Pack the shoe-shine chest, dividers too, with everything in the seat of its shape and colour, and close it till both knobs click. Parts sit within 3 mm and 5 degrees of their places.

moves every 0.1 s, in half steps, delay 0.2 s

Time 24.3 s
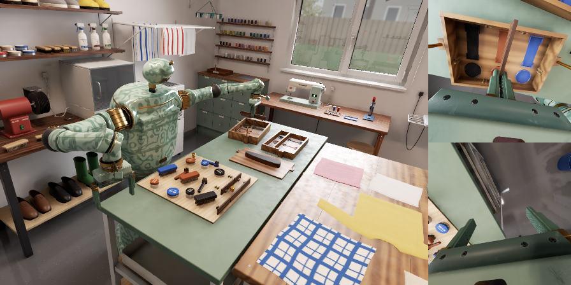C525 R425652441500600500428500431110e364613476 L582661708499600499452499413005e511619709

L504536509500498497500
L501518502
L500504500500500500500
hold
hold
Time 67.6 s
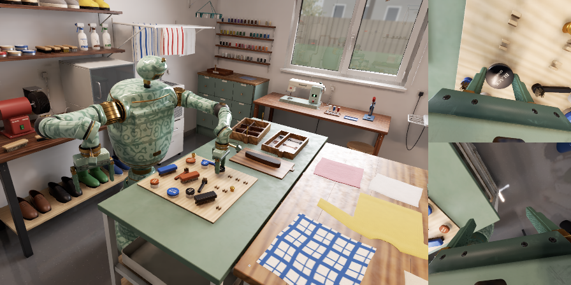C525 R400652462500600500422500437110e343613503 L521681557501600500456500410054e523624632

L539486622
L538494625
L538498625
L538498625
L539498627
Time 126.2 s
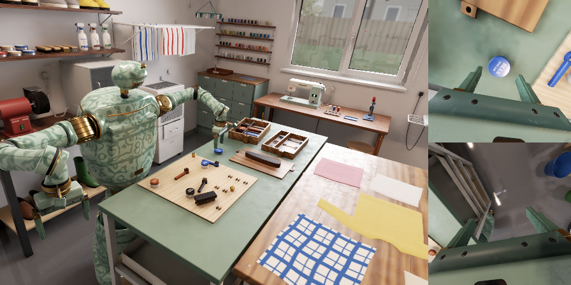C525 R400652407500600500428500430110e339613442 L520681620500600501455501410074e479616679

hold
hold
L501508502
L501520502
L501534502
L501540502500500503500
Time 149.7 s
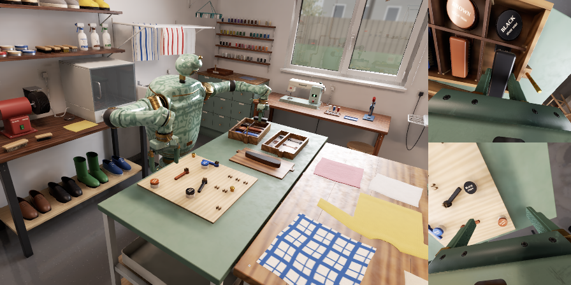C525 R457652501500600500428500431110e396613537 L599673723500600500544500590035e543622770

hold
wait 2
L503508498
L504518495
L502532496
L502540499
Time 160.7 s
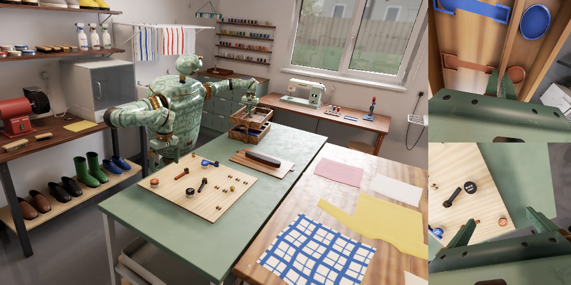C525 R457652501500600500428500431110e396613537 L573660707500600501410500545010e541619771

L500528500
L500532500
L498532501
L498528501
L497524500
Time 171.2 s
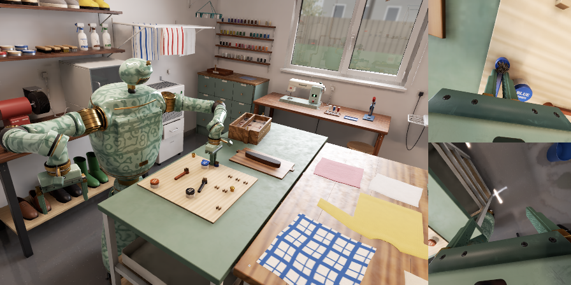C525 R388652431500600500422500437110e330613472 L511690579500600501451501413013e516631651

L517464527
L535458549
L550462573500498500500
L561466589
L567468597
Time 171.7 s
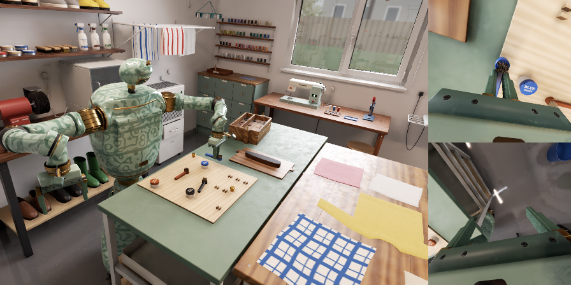C525 R388652431500600500422500437110e331613472 L517682587500600500451500413013e515627657

L567470597502498499500
L566470595
L569470596500498500500
L569470596
L567470597502498499500
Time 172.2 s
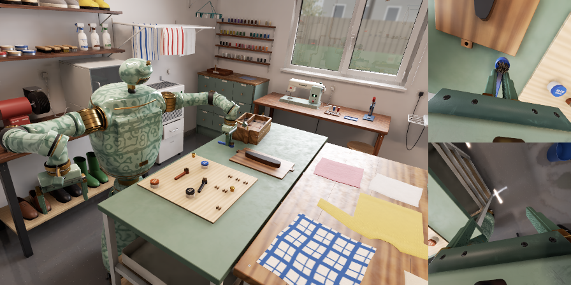C525 R388652431500600500422500437110e330613472 L537672616500600500453500412013e505622681

L568468599502498499500
L570468598
L569470596502498499500
L569470596
L569470596
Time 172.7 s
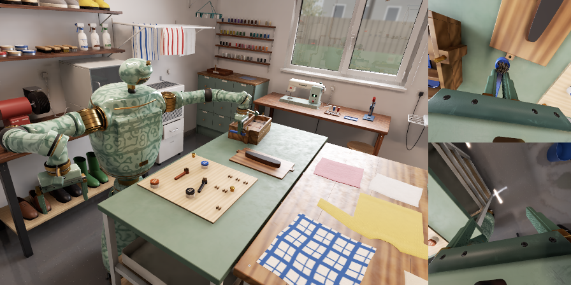C525 R388652431500600500422500437110e330613472 L555664642499600500454499411013e500620687

L569470596502498499500
L570476598
L566490593
L554516575502498496500e526496464
L539540551e520498473
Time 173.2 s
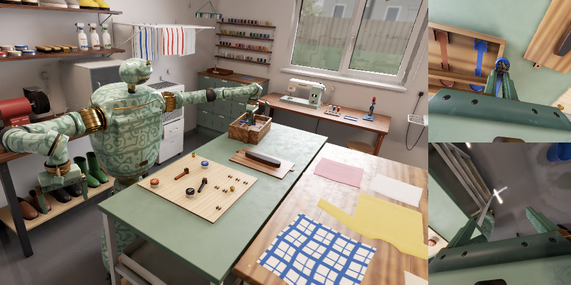C525 R388652431500600500422500437110e330613472 L574658669498600499455498411013e505619680

L524542530
L510532510
L503516500
hold
hold
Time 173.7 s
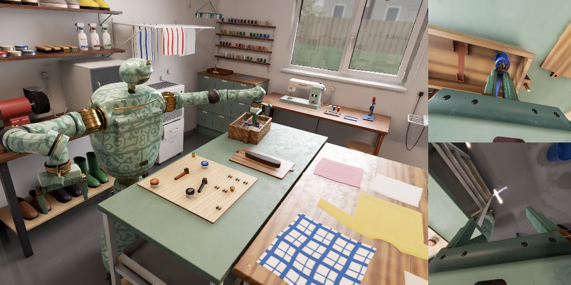C525 R388652431500600500422500437110e330613472 L579666676500600500456500410013e507620677

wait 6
L499500498
hold
hold
hold
L497508500501500502500
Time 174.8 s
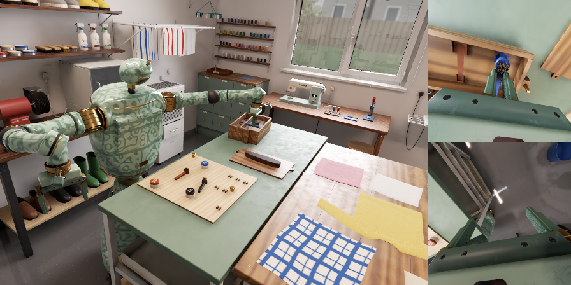C525 R388652431500600500422500437110e330613472 L579666675500600500456500410013e507620677

L496518501
L497526500
L498530501
L500526500
L500518500
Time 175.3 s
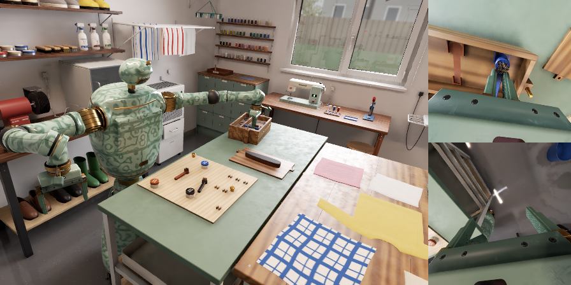C525 R388652431500600500422500437110e330613472 L579672675499600501456501410013e507622677

L498512501
L498508501
L500510500
L499512498
hold
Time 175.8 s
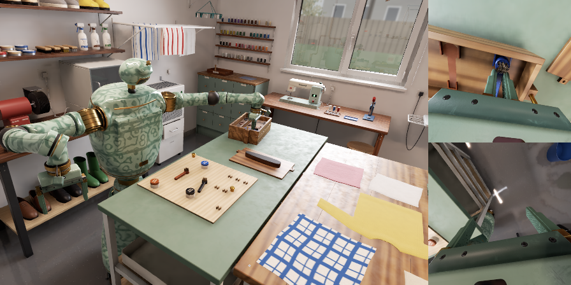C525 R388652431500600500422500437110e330613472 L579676676499600501456500410013e507623677

L500508500
hold
hold
hold
L500506500500500500510
hold
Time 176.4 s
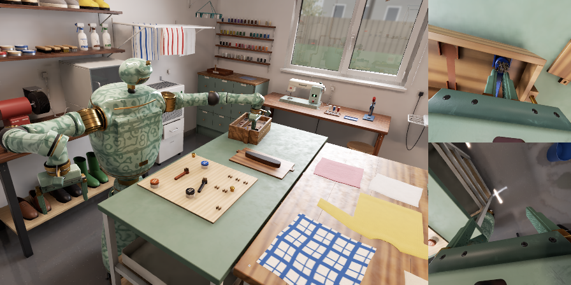C525 R388652431500600500422500437110e330613472 L579676676499600501456501410013e507623677

hold
hold
hold
hold
hold
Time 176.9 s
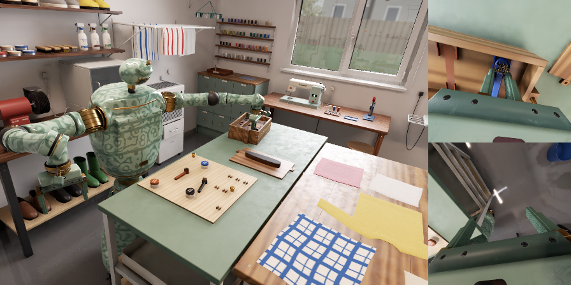C525 R388652431500600500422500437110e330613472 L579677675499600501456501410023e507624677

L500486500
L498468501
L497442500
L494422495500500500503
L472428468
L445450441500502500500
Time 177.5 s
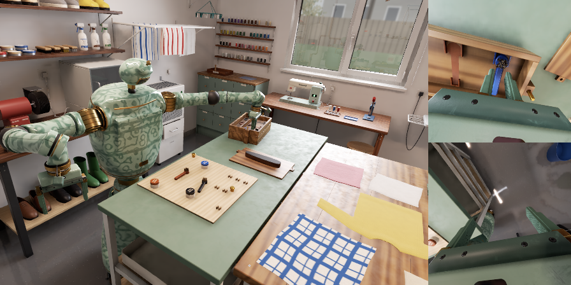C525 R388652431500600500422500437110e330613472 L579668675499600501456500410023e507620677

L425478419500504500500
L415500409500504503504
L413510402
L413510402498504504503
L410512402
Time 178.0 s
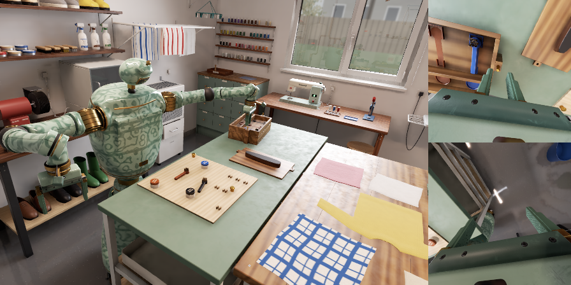C525 R388652431500600500422500437110e330613472 L562659656500600502454502411030e498620689

L409512400
L412510401498504501500
L412510401498504501505
L412510401498504504500
L412510401e534500458
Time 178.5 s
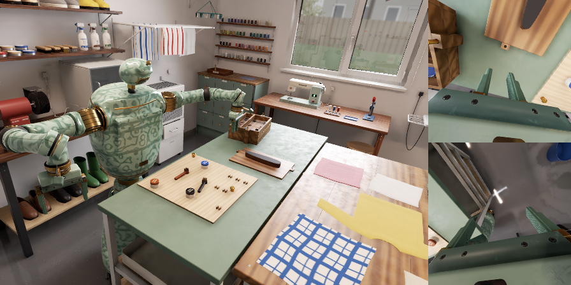C525 R388652431500600500422500437110e331613472 L539662629501600501451501413038e499620688

L413510402500504503500e539494448
L410510402498504501505
L409510400498504501500
L409510400
L413510402500504503500
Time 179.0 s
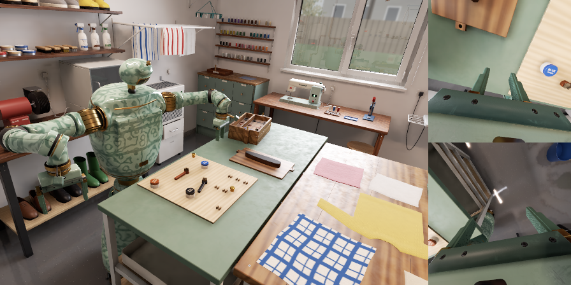C525 R388652431500600500422500437110e331613472 L515665603500600501449501414043e510620671

L412510401500504503505
L413510402498502501500
L409510400498504501500
L409510400e503502363
L410510402498504501505
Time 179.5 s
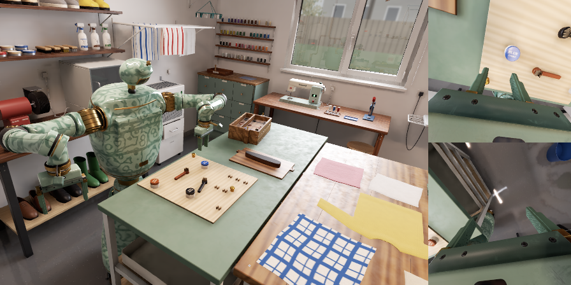C525 R388652431500600500422500437110e331613472 L494667579500600501446501416048e517618647

L410510402
L413510402498504501503
L410510402e454508378
L410510402497504502500e443512383
L409510400e435510389
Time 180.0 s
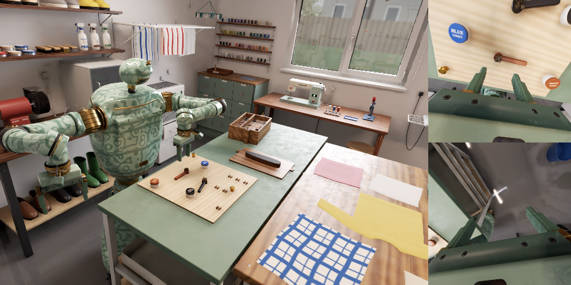C525 R388652431500600500422500437110e331613472 L471670552500600502444501417056e513616610

L414512404497502500504e427512398
L424518414497504500500
L435526431
L458530459
L482528481
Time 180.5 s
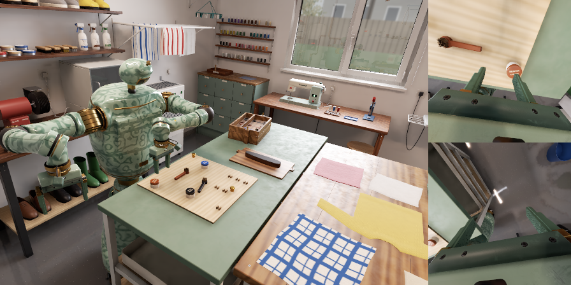C525 R388652431500600500422500437110e331613472 L448673526501600501441501419060e495619581

L494518495
hold
hold
hold
hold
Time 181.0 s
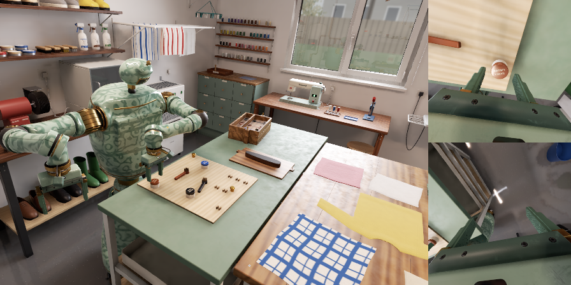C525 R388652431500600500422500437110e330613472 L443679520500600500441500419060e490623576

L498508501
L497518502
L497530502
L497536502
L498530501e498528501
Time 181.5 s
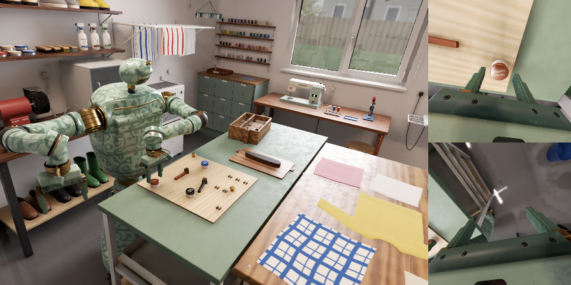C525 R388652431500600500422500437110e330613472 L442682520500600500441500419060e490624576

L498518501
L498508501
hold
hold
L500498500500500500472
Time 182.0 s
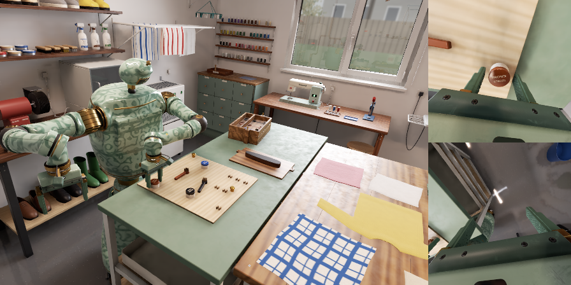C525 R388652431500600500422500437110e330613472 L442688521500600500441500419060e489629576

hold
hold
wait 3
L501486502
L503472508
L515458528
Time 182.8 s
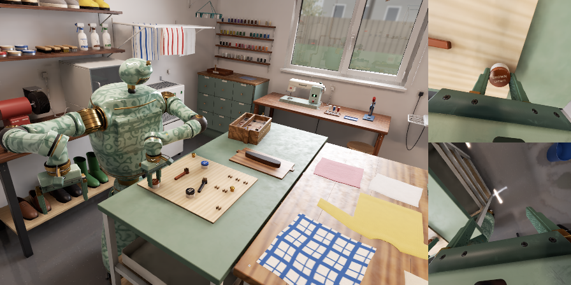C525 R388652431500600500422500437110e330613472 L442688520500600500441500419041e489629576

L532452551500498500500
L549462578e563472563
L563478598e572484584
L570484608503496500500e574488600
L569488610e564488607
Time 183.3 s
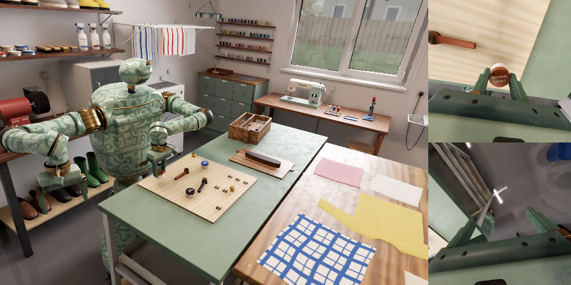C525 R388652431500600500423500437110e331613472 L450677533500600499441499419041e503621590

L566488610e554490614
L568488609502498499500e546492622
L569488610502496499500e536494632
L568488609e523496639
L568488609503496500500e509498646
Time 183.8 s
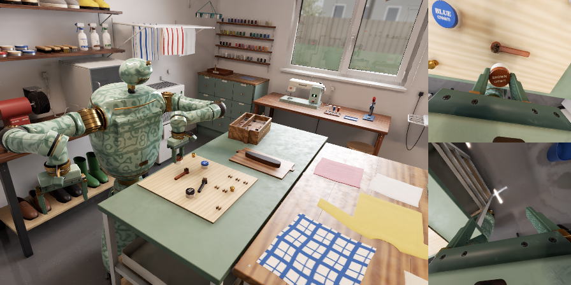C525 R388652431500600500422500437110e331613472 L469674562500600499443499418041e517620623

L568490609e493500648
L568490609502496499500e477504654
L568490609
L568488609
L566488610503496500500
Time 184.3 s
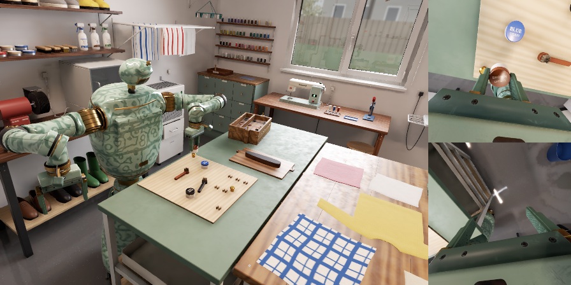C525 R388652431500600500422500437110e331613472 L486671589499600499446499416041e516620656

L567488607
L568490609
L570490608503496498500
L569488610
L568488609502496499500
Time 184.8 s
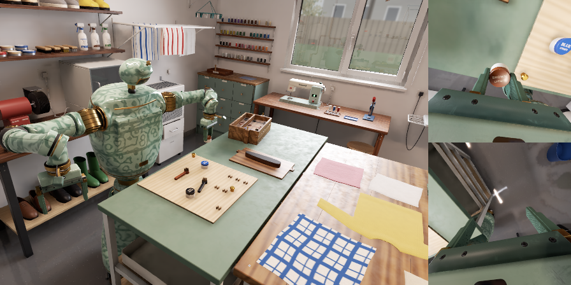C525 R388652431500600500422500437110e331613472 L506668621499600499448499415041e492620695

L569488610
L571488609502498499500e452506532
L571488609502496499500e467508519
L570488612e478510514
L569488610502498499500
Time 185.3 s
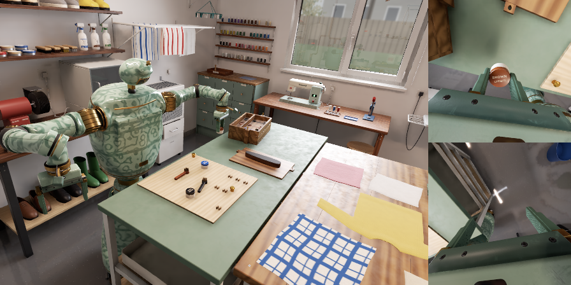C525 R388652431500600500422500437110e330613472 L523665647499600499450499413041e479620704

L569488610502496499500
L569490610
L571488609503498498500e519504489
L569488610503496498500e532506482
L568488609
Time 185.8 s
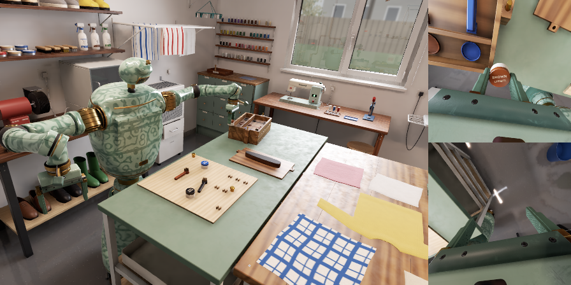C525 R388652431500600500422500437110e330613472 L544662679499600499453499412041e479621705

L567490607502498499500
L563500598502498499500
L552508579503496498500
L531516549
L513520525
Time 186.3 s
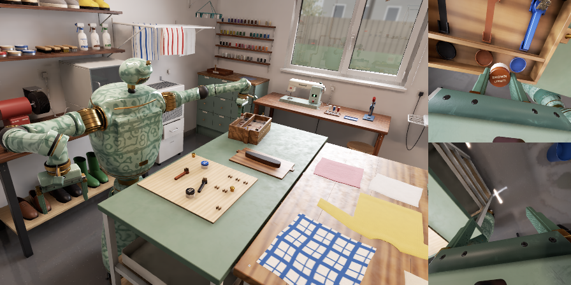C525 R388652431500600500422500437110e330613472 L561660706498600498455498411041e494619693

L504514512
hold
hold
hold
hold
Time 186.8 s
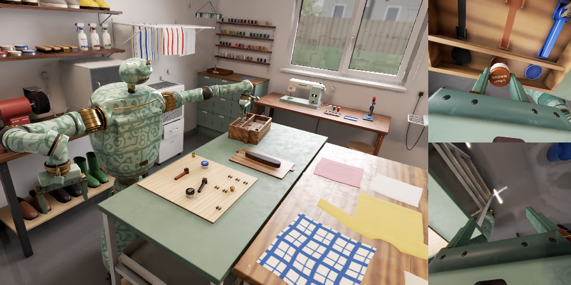C525 R388652431500600500422500437110e330613472 L564664711499600500456500410041e496619691

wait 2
L500508500
L501518502
L501526502
L500530500
L497526500
L498520501
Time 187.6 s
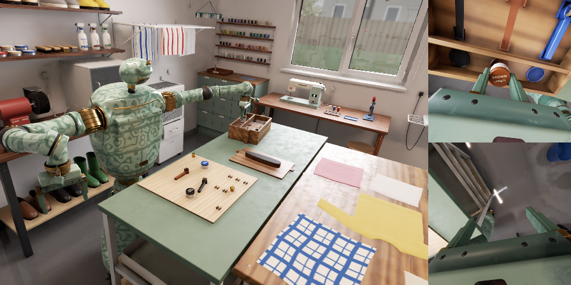C525 R388652431500600500422500437110e330613472 L565668711499600500456500410041e495620692

L498514501
L500508500
L498508501
L498512501
L498508501
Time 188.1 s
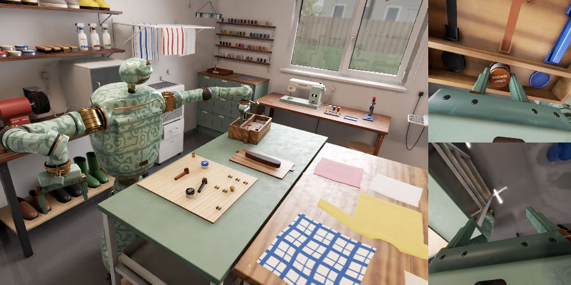C525 R388652431500600500422500437110e330613472 L564673711499600500456500410041e495620692

hold
hold
L500504500500500500510
hold
hold
hold
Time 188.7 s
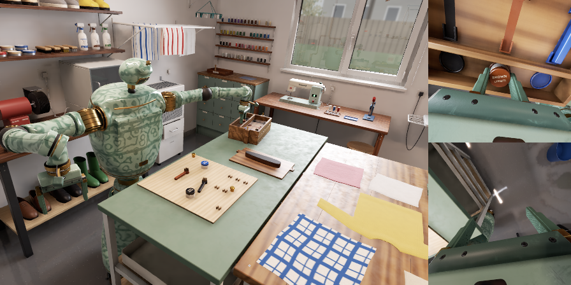C525 R388652431500600500422500437110e330613472 L564675711499600501456500410051e495621693

hold
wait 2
L500488500
L500472500
L501452494
L506438484500500500493
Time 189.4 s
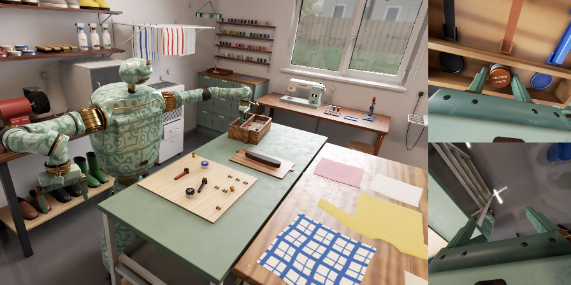C525 R388652431500600500422500437110e330613472 L564674711499600500456500410051e495620693

L517446448
L530466412500500500492
L537484394
L539498393500500500495
L534506404
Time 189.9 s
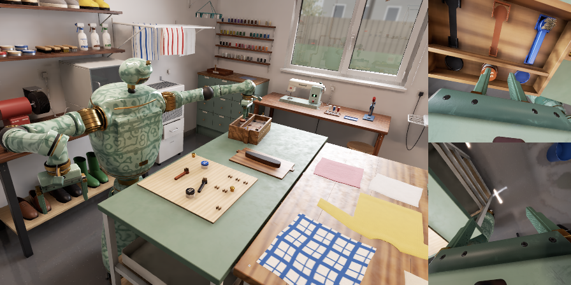C525 R388652431500600500422500437110e330613472 L568661700500600500456500410038e498618689

L527508421
L517512448
L509514474
L503510490
hold
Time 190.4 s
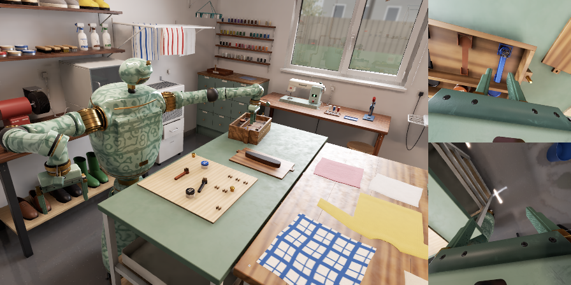C525 R388652431500600500422500437110e330613472 L577663678500600501456501410033e505619680

hold
hold
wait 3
L500498503
hold
hold
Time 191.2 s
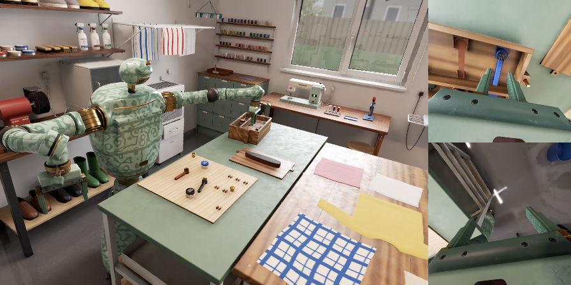C525 R388652431500600500422500437110e330613472 L577664676500600500456500410033e505619680

hold
L500510500
L498524501
L500538503
L501544502501500502500
L501536502e499502498
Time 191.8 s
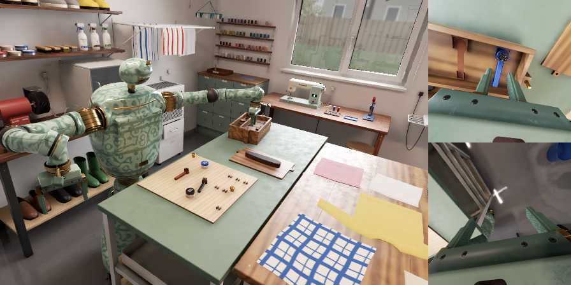C525 R388652431500600500422500437110e330613472 L577668677500600500456500410033e505620680

L500524500
L498510501
hold
hold
L500498500500500500474
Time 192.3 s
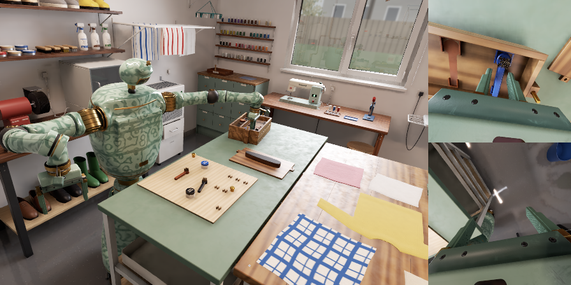C525 R388652431500600500422500437110e331613472 L577675677499600501455501410033e505621680

hold
hold
hold
hold
hold
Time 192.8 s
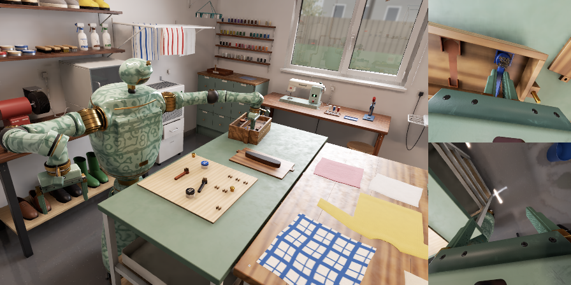C525 R388652431500600500422500437110e331613472 L577675677499600501455500410013e505621680

L498496501
L500492503
L500492503
hold
hold
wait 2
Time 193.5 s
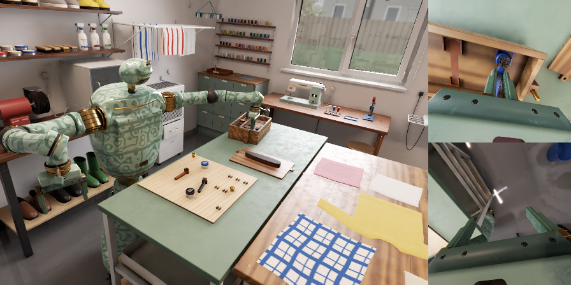C525 R388652431500600500422500437110e331613472 L577674677499600501456501410013e505621680

hold
hold
L499500498498500497500
L498502497497500495500
hold
L497500500499500498500
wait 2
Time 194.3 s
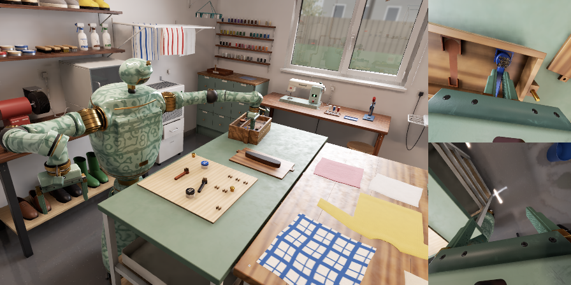C525 R388652431500600500422500437110e331613472 L577674677501600499455500410013e504621682

hold
L500502500
L501506502
L501510502
L500510500
L500508500
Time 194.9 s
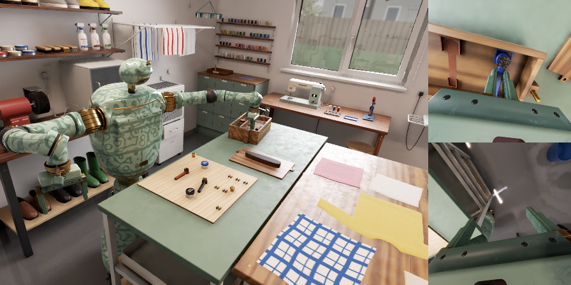C525 R388652431500600500422500437110e331613472 L577675677502600499455500410013e504621682

hold
hold
L500506500501500502510
hold
hold
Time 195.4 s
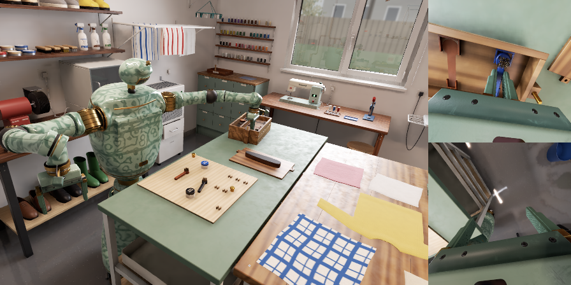C525 R388652431500600500422500437110e331613472 L577676677502600499456500410013e503621682

hold
hold
hold
hold
L498486501
L497468500
